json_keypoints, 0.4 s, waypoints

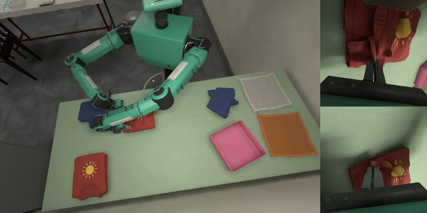R 501 -114 45, -26 48 -84, -40 73 55, 3. L 618 -41 46, -27 48 -84, -39 74 55, 3. Base. Camera 759 293 947, -36 -20 -91, -35 93 -6
{"right": {"points": [532.3, -171.6, 145.4, 505.3, -122.7, 38.5, 495.9, -105.5, 51.4]}, "left": {"points": [650.1, -98.1, 146.1, 613.0, -32.2, 52.2, 622.2, -49.5, 39.3]}, "base": [0.0, 0.0, 0.000]}

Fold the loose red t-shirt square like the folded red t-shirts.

{"right": {"points": [533.7, -174.1, 142.4, 506.1, -124.0, 36.5, 498.0, -109.3, 47.4]}, "left": {"points": [650.8, -100.6, 142.8, 614.6, -36.0, 47.9, 622.4, -50.8, 36.9]}, "base": [0.0, -0.2, 0.000]}
